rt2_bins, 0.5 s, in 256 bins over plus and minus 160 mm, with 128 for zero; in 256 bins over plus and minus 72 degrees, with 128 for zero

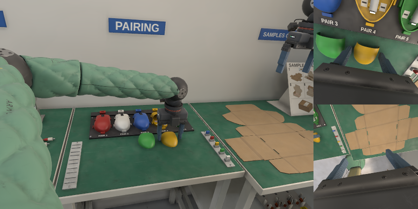R 644 -439 332, 0 0 -100, 0 -100 0, 110. L 742 -46 21, 0 0 -100, -5 -100 0, 77. Base. Camera 123 217 494, 85 -27 -45, -26 -96 8

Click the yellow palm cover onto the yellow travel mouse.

0 128 128 128 128 128 128 0 128 128 128 128 128 128 130 128 128 128
